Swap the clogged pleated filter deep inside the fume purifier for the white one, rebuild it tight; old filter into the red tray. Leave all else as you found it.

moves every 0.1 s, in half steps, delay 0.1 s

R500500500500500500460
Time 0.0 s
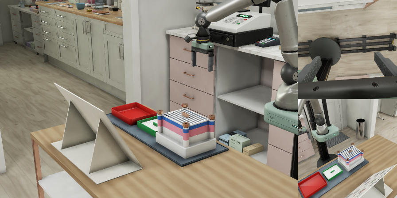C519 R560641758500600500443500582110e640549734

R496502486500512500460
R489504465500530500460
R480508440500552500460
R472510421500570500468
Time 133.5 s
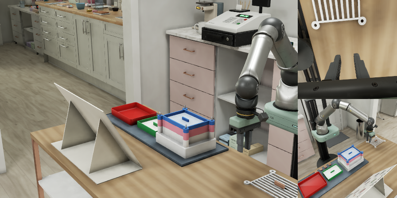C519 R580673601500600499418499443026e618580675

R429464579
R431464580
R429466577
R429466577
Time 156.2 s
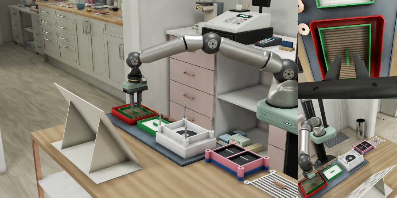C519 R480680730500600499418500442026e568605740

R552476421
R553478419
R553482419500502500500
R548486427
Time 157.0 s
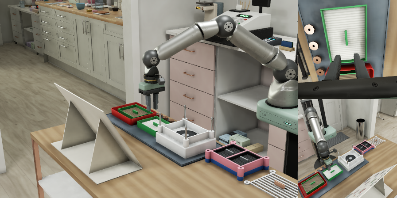C519 R499673700499600500418499443026e581585728

hold
hold
R505518491
R512536483
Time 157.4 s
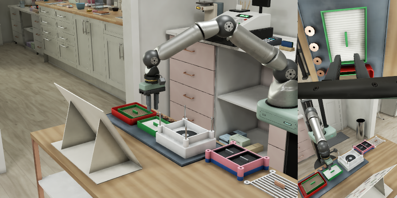C519 R499673700500600499418499443026e581585728

R516546478
R515546480
R509542486
R504538493
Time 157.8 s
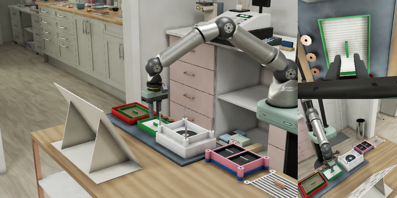C519 R502682696500600499418499443026e580587726

R503532499
R500526500
R500516500
hold
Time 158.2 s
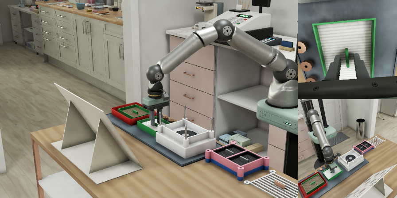C519 R503689695500600499418499443026e578590725

hold
hold
R500500500500500500474
hold
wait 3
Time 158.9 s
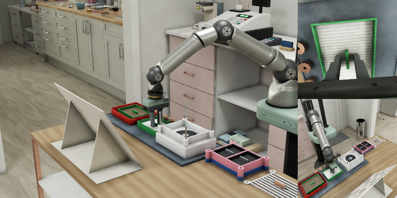C519 R503690695500600499418499443026e578590725

hold
hold
hold
R500488500
R500466500
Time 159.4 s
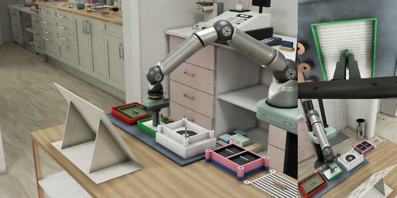C519 R503690695500600499418499443005e578590725

R500438500
R500414500
R501400496
R506394489
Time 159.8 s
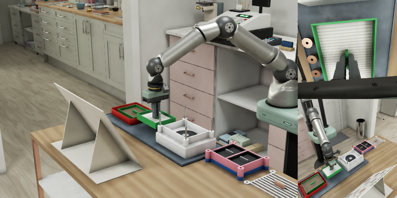C519 R503677695500600499418499443005e582585726

R516400478
R527408465
R534418448
R543430436
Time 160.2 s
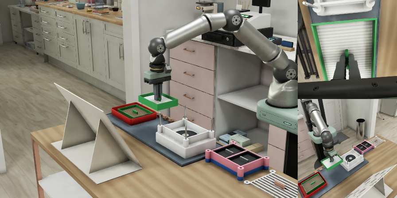C519 R506655690500600499418499443005e588577725

R550448428
R553464423
R557484418
R558504414
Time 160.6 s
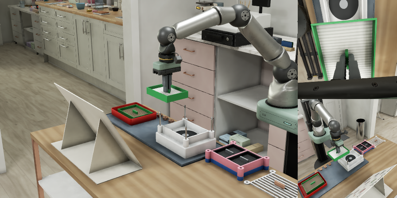C519 R517643675500600499418499443005e595572719

R555526419
R549550430
R539572446e505510466
R527590463
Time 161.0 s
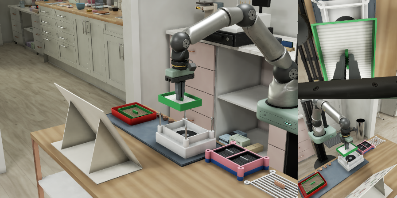C519 R529648658500600500418499443005e599572712

R516586478
R504568493
R500542500
R500516500
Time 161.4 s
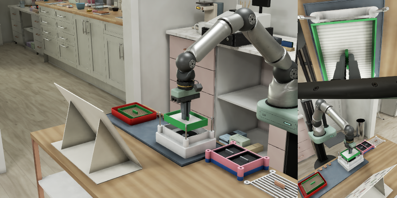C519 R533666652500600500418500443005e597575707

R500504500
hold
hold
R500504500
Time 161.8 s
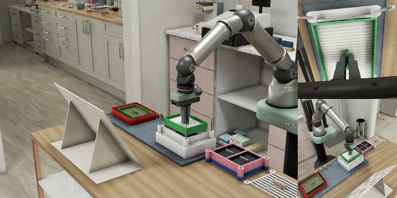C519 R533669652500600499418499443005e597576707

R500512500
R500518500
R500516500
R500510500
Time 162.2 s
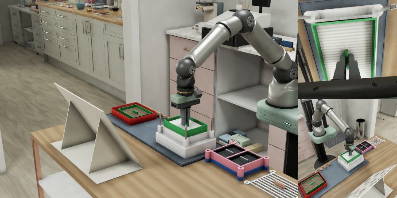C519 R533671652500600499418499443005e596577707

hold
hold
hold
R500514500
R500530500
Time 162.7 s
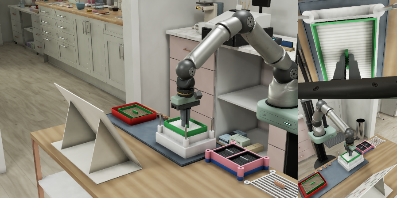C519 R533672652500600499418499443005e596577706

R500532500
R502520501
R502510501
hold
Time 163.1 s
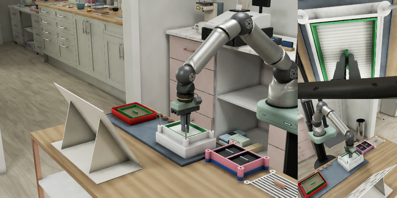C519 R533678652500600499418499443005e594579706

R500502500
hold
R500502500500500500521
hold
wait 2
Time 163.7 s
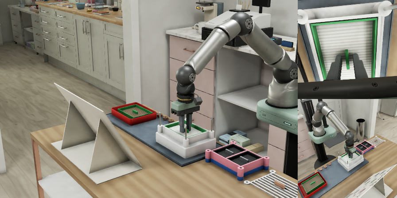C519 R533678652500600499418499443026e594579706

R500496500
R500476500500506500500
R503450497500514500500
R515424488500532500500
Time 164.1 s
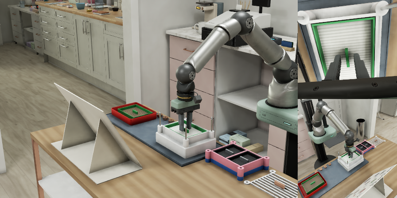C519 R533675652500600499416499446026e595579706

R529414478500552500500
R550424464500560500500
R567446451500560500500
R579468442501562498500
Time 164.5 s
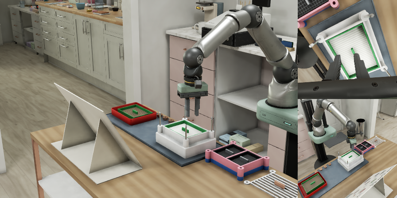C519 R541658646499600499402499481026e604572705

R582486439501562498500
R584504438500562500500
R584512440502562501500
R584522440501560498500
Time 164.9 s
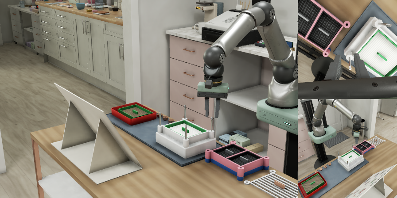C519 R560656632499600500404499528026e614568699

R580532438500560500500
R576540443500562500500
R572546448500560500500
R551546462500548500500
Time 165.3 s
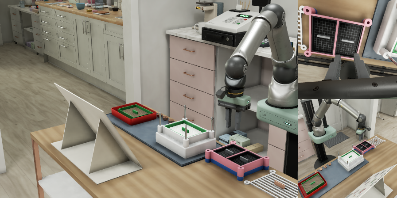C519 R577663620499600500427499568026e623569690

R531540477500534500500
R513522492498518499500
R503508499
R498500499500500500500
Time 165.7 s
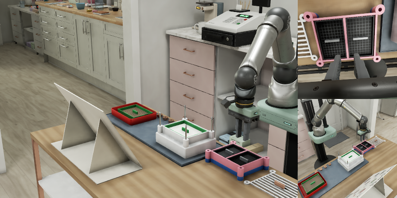C519 R583670615499600500443500582026e626572684

hold
R500502500
R496518499
R495538496
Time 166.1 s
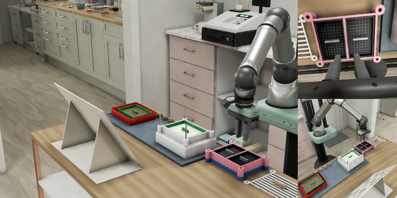C519 R583671615499600500443499582026e626572684

R494546494
R493546496
R495542496
R498538499
